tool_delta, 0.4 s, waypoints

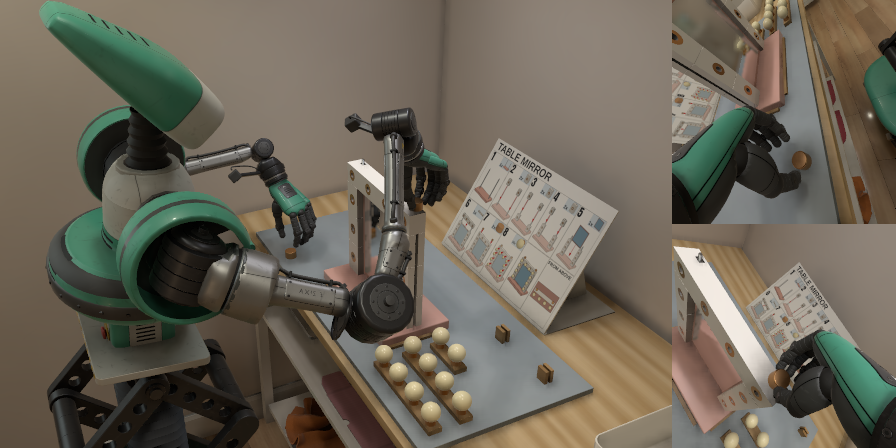R 137 701 1334, -1 100 0, 61 1 80, 19, tips 11 31 123, 22 66 125, 4 65 124, -13 61 121, -27 64 110. L -134 958 1640, 0 100 1, -70 -1 72, 42, tips 15 -18 125, 21 -75 125, 4 -76 125, -13 -76 122, -27 -78 109. Base. Camera 1026, -1 49 87, 100 2 0

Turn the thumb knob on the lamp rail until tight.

R499501499499500532485t510532485i498479492m500492497r500500500l500500500 L500500500500500500501t500499499i500500500m500501499r500500500l500500500 B500501500
